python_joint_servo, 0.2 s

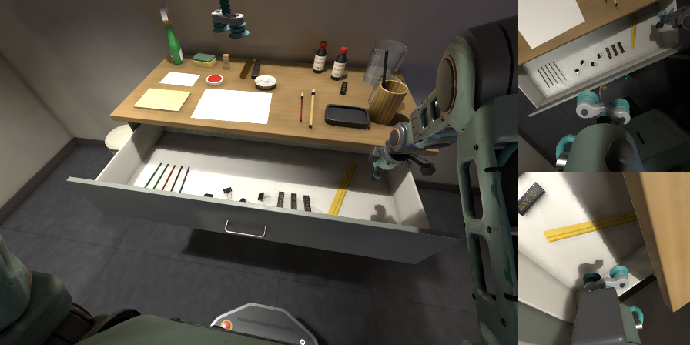R joints 128 -11 -21 97 -23 -16 -66, 618 -282 185, 26 -3 -97, 93 -27 26, 40. L joints 160 0 29 72 50 -85 120, 522 127 583, 2 -12 -99, -61 -79 8, 40. Torso joints 538. Camera 125 12 718, 62 10 -78, 17 -99 0
right.servo_j([2.230, -0.194, -0.361, 1.689, -0.396, -0.287, -1.144])
right.gripper.move(0.040)
left.servo_j([2.795, 0.006, 0.505, 1.259, 0.868, -1.476, 2.091])
left.gripper.move(0.040)
torso.move(0.538)

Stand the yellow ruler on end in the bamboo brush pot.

right.servo_j([2.117, -0.197, -0.298, 1.557, -0.375, -0.428, -1.039])
left.servo_j([2.794, 0.006, 0.506, 1.259, 0.868, -1.475, 2.092])
